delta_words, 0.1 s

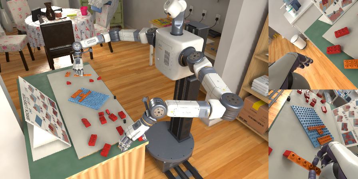R -406 833 1340, 2 100 1, 14 0 -99, 4, tips 18 33 106, 19 59 108, 6 45 63, -10 43 55, -22 42 50. L -10 760 635, 0 100 0, 95 0 31, 96, tips 15 12 123, 21 -106 124, 4 -106 125, -13 -107 122, -28 -104 102. Base. Camera 888, 0 58 81, 100 1 0

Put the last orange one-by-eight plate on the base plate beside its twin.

R right 22 up 1 near 56 ccw 16 tipright 1 close 4t501505497i501494497m500500500r500500500l500500500 L right 0 tipaway 0 B500500500
